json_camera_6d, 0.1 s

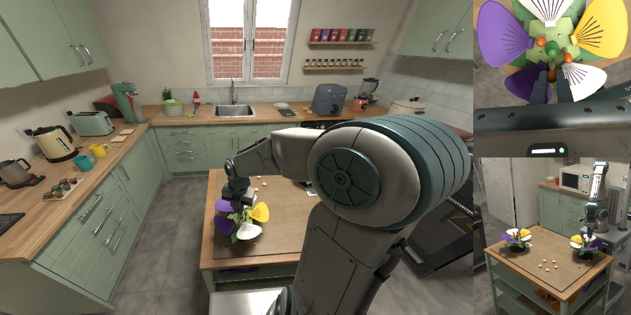R 7 208 616, 0 81 59, 96 16 -23, 12. Base. Camera 707, 0 -81 -59
{"arm": {"position": [0.007, 0.208, 0.616], "rotation": [0.282, -0.566, 0.775, 0.959, 0.163, -0.231], "gripper": 0.012}, "base": [0.000, 0.000, 0.000]}

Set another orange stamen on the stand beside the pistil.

{"arm": {"position": [0.007, 0.212, 0.619], "rotation": [0.283, -0.569, 0.772, 0.959, 0.165, -0.230], "gripper": 0.010}, "base": [0.000, 0.000, 0.000]}
